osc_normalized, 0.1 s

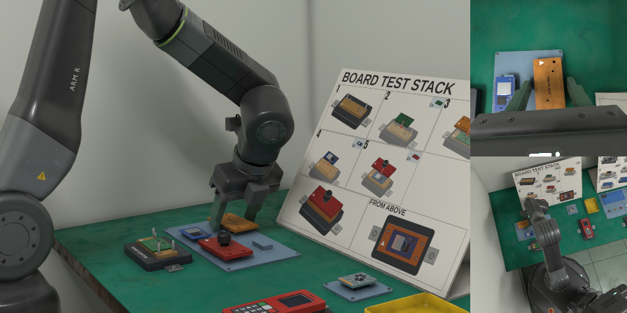R 460 -125 22, 25 47 -85, 88 -47 0, 61. Camera -600 -779 392, 84 51 -20, 51 -86 -4

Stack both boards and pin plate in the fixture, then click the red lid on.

[0.000, 0.000, 0.000, -0.004, -0.004, 0.000, 0.28]
